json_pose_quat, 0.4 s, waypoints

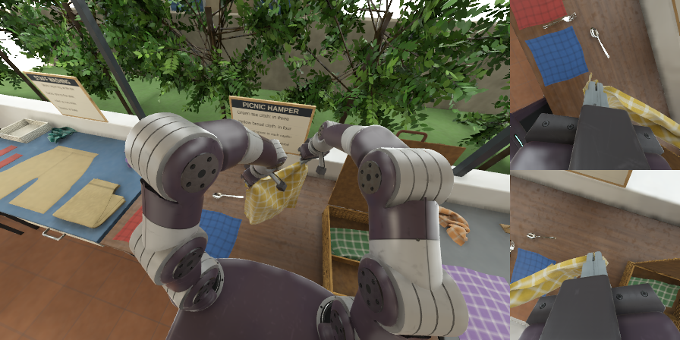R 563 -46 377, 37 21 -91, 47 -88 -1, 3. L 396 144 375, 22 36 -91, 86 -50 1, 2. Base. Head 15 48. Camera 19 20 882, 64 17 -74, 26 -97 0
{"right": {"position": [0.563, -0.046, 0.377], "rotation": [0.056, -0.947, -0.237, -0.210], "gripper": 0.003}, "left": {"position": [0.396, 0.144, 0.375], "rotation": [0.106, -0.846, -0.487, -0.190], "gripper": 0.002}, "base": [0.000, 0.000, 0.000], "head": [0.262, 0.839]}

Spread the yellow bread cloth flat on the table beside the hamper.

{"right": {"position": [0.564, -0.046, 0.375], "rotation": [0.055, -0.950, -0.226, -0.211], "gripper": 0.006}, "left": {"position": [0.395, 0.145, 0.374], "rotation": [0.111, -0.836, -0.504, -0.188], "gripper": 0.000}}
